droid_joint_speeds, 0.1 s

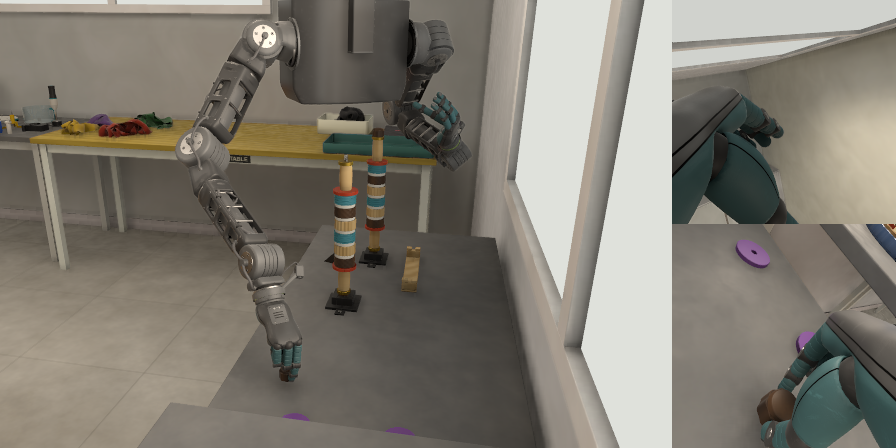R joints 24 37 -44 64 34 -31 20, 584 -344 37, 0 -1 -100, 100 8 0, 15, tips 15 25 124, 15 67 126, 7 44 66, -10 41 58. L joints -53 5 6 134 148 -71 -20, 204 150 492, -18 -76 63, -96 -2 -29, 96, tips 15 12 123, 21 -106 124, 4 -106 125, -13 -107 122. Torso joints 496. Base. Camera 1513 -599 695, -88 33 -34, 35 94 1

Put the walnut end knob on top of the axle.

[0.01, 0.46, -0.16, 0.73, 0.64, -0.15, -0.59, 0.99, 0.000, 0.000, 0.000, 0.000, 0.000, 0.000, 0.000, 0.000, 0.000, 0.000, 0.000, 0.000, 0.00, 0.00, 0.00, 0.00, 0.00, 0.00, 0.00, 0.00, 0.000, 0.000, 0.000, 0.000, 0.000, 0.000, 0.000, 0.000, 0.000, 0.000, 0.000, 0.000, 0.000, 0.000, 0.000, 0.00]
